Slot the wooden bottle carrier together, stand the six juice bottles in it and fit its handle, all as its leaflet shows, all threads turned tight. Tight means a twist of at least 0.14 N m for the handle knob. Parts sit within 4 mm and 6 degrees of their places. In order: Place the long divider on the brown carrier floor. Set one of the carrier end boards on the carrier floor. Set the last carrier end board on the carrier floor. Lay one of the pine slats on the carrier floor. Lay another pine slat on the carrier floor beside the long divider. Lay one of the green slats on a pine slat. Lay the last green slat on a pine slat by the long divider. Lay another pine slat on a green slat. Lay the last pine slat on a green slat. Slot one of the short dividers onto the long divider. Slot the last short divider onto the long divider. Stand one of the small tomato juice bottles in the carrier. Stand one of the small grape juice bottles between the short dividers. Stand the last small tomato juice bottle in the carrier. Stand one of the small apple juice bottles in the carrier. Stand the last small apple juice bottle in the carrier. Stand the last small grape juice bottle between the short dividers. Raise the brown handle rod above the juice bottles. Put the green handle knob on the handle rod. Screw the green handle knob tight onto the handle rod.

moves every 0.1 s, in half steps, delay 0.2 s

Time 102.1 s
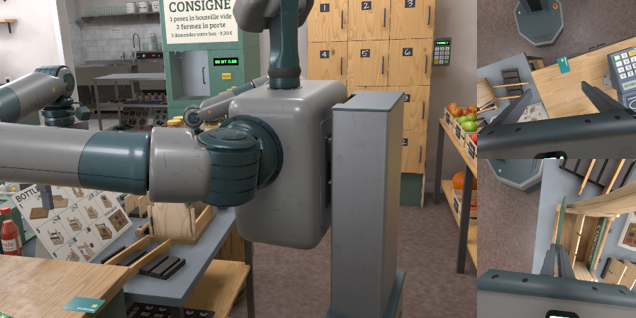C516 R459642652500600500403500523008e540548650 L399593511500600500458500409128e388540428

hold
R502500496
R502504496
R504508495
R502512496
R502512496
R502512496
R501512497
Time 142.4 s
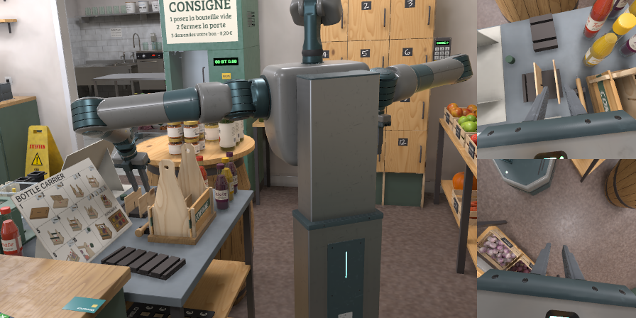C516 R645644758500600500455500589030e701550700 L398653692511592538596500472040e392559588

L502550496
L502562496
L502556499
L501544497
L501524497
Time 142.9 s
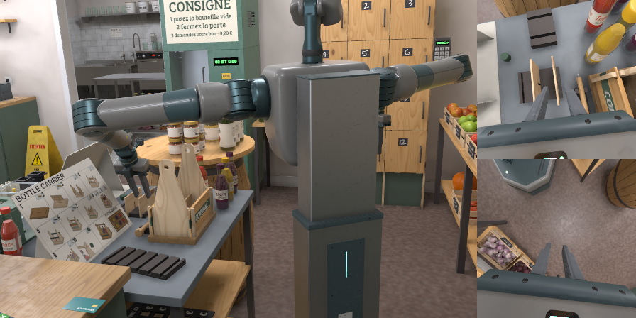C516 R645644758500600500455500589030e701550700 L399662692511592538596500472040e391561591

L501510497500500500500
hold
hold
hold
L502498499500500500460
hold
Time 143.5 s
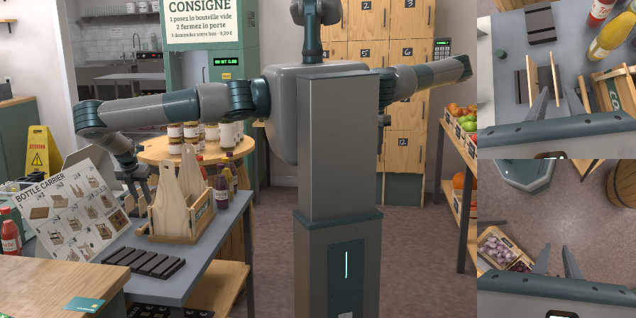C516 R645644758500600500455500589030e701550700 L399665692511592538596500472040e391562592

hold
hold
hold
hold
L500484500
L500468500
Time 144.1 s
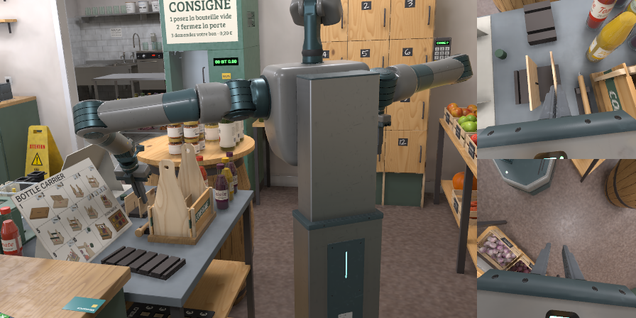C516 R645644758500600500455500589030e701550700 L399665692511592538596500472004e391562592

L502444499500506500500
L503422498500512500500
L505398497500526500500
L505378497500536500500
L507368496500546500500
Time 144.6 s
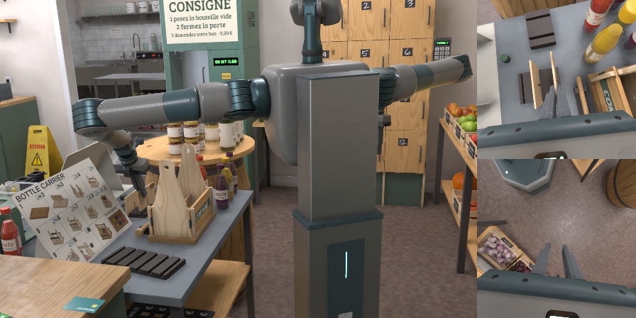C516 R645644758500600500455500589030e701550700 L399655692513592537594500467004e392559588

L507362496499550498500
L507360496499552498500
L507360496499552498500
L509366492500552500500
L512374488500552500500
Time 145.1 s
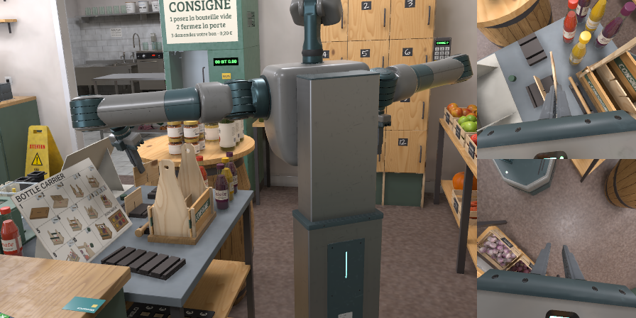C516 R645644758500600500455500589030e701550700 L400628691524592531579500439004e392556586

L518390480500552500500
L524410469499552498500
L534436459499552498500
L541458448500552500500
L553486436500552500500
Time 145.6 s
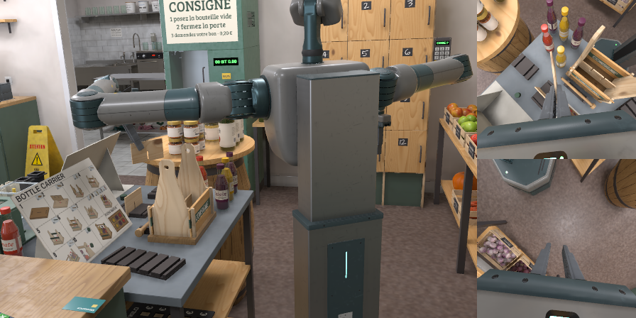C516 R645644758500600500455500589030e701550700 L403608687533592521553500415004e391555589

L560508425500550500500
L568530415499550498500
L573546407497550499500
L577556403499552498500
L578562400499552498500e512498453
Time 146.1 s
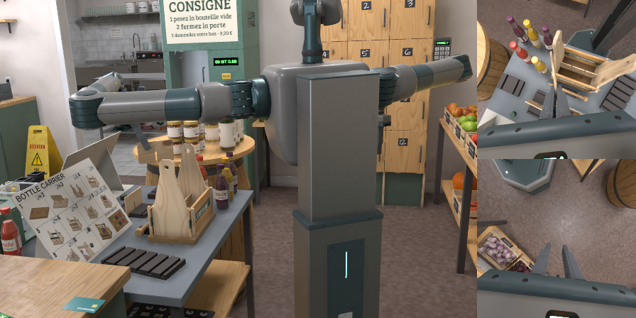C516 R645644758500600500455500589030e701550700 L415610673538592508521500402004e393553583

Re499504503 L577564398499552498500e513500455
L576564401499550498500e510502462
L567568413500544500500
L554572430500534500500
L535568453499522498500
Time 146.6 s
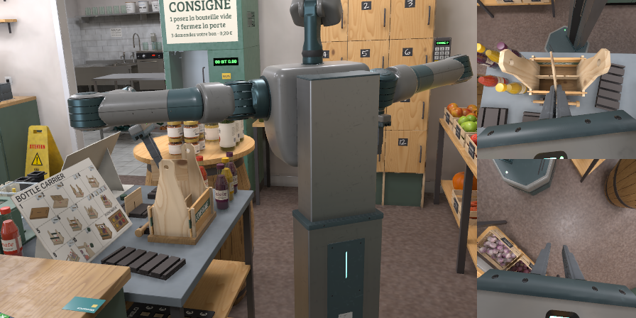C516 R645644758500600500455500589030e701550700 L429623655538592495486500401004e395553574

L518556475
L505536490
hold
hold
L501500497501500502500
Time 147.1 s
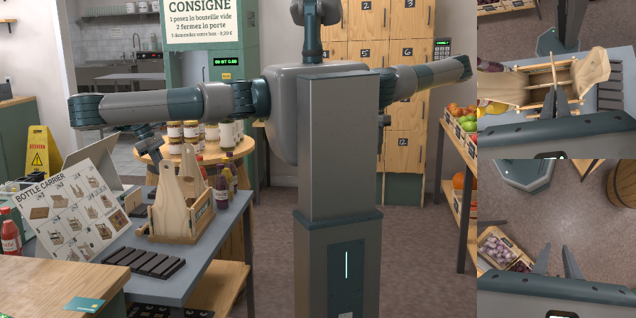C516 R645644758500600500455500589030e701550700 L434633649538592490477500403004e395553573

hold
hold
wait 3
L501500497
L501506497
L501510497
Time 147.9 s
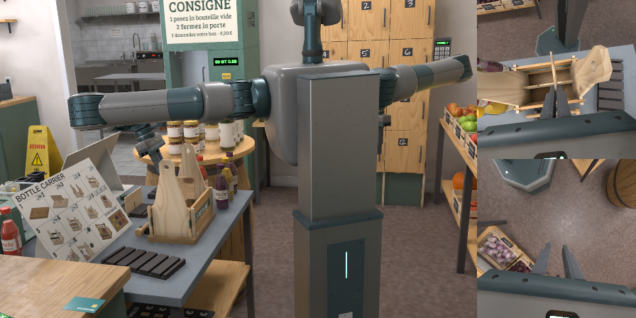C516 R645644758500600500455500589030e701550700 L434633649538592491477500403004e396553573

L500512500
L500514500
L500514500502500499500
hold
hold
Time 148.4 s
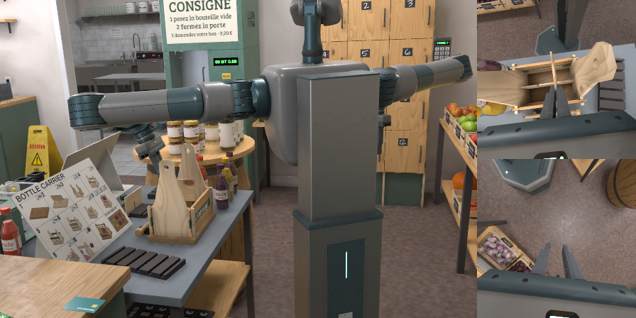C516 R645644758500600500455500589030e701550700 L433636649538592491477500403004e395553574

hold
hold
L501514497
L501528497
L501548497
L501558497
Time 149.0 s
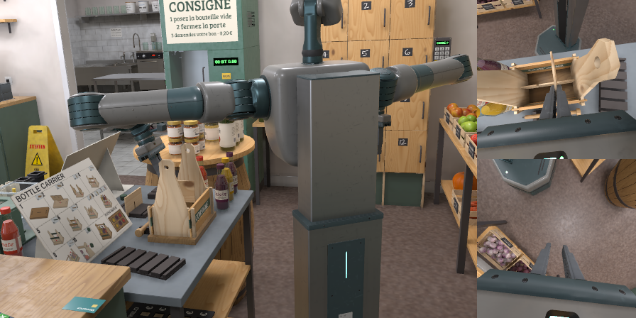C516 R645644758500600500455500589030e701550700 L433638649538592491477500403004e395553574

L502560499
L501552497
L501534497
hold
hold
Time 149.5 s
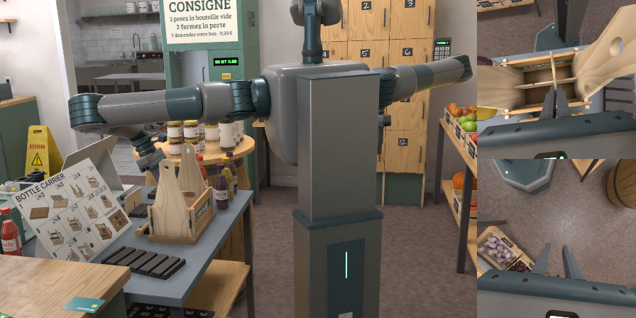C516 R645644758500600500455500589030e701550700 L434648649538592491477500403004e394555577

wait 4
L500500500
hold
hold
L502498499
hold
hold
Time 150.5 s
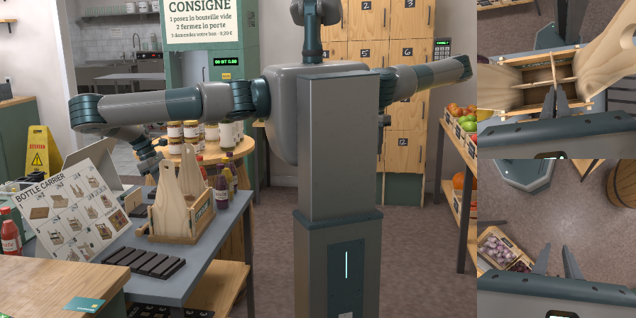C516 R645644758500600500455500589030e701550700 L434650649538592491477500403004e394555577

L500500500
L500506500
L500510500
L501514497498500501500
L501514497
L501510497
L501506497
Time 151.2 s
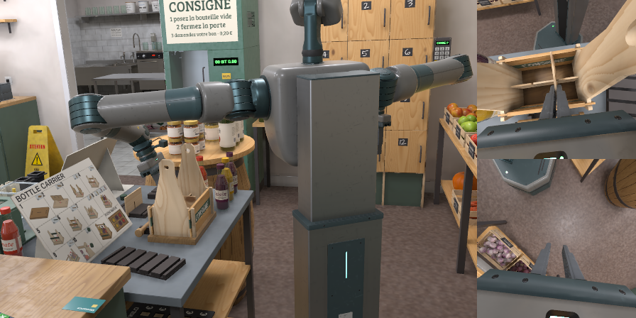C516 R645644758500600500455500589030e701550700 L434652649538592491477500403004e394556579

hold
hold
hold
L501508497
L499518498
